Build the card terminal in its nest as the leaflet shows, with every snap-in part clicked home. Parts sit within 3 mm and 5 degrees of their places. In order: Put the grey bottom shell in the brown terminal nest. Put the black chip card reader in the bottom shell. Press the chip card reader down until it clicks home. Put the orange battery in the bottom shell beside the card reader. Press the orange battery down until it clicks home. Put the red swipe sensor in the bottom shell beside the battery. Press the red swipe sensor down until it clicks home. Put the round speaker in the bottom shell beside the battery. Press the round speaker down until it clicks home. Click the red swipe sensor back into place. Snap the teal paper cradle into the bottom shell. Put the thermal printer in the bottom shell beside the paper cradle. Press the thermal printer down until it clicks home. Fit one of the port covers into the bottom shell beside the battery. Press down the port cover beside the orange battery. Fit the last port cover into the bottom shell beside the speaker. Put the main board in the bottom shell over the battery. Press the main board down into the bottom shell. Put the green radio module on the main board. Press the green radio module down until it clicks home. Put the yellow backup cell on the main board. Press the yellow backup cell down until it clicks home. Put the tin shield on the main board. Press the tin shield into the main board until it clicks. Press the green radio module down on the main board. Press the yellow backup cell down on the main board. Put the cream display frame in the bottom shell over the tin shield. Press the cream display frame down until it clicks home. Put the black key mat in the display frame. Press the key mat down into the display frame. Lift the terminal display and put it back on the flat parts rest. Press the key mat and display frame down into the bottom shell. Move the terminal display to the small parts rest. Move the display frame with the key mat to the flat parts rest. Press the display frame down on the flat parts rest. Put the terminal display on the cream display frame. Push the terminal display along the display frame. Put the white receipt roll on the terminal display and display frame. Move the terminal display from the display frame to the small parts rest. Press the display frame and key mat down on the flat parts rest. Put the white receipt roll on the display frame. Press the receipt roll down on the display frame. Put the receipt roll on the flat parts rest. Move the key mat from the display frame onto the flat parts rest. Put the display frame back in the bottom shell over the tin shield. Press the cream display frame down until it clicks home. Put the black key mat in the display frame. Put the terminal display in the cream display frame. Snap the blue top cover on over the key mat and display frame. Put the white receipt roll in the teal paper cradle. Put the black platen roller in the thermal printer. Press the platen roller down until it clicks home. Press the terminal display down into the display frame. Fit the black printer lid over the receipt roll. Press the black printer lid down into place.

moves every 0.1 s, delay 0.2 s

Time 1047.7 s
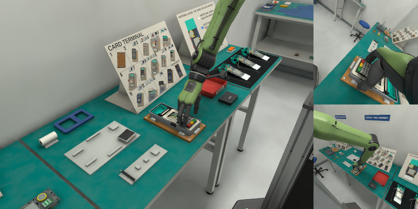C535 R534642435502600498441499419079t515500625i523594625m506594625r490540566e573531479

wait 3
Ri500492501m501494500
R503501505
Ri500491501
hold
R504500505m500493500
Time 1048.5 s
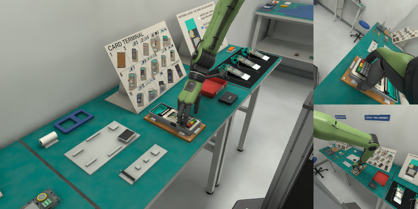C535 R534642435502600497441499419079t515500625i524594625m507594625r490540566e573531479

hold
Ri500490500m500493499
Rm500492499
hold
Ri500490501
hold
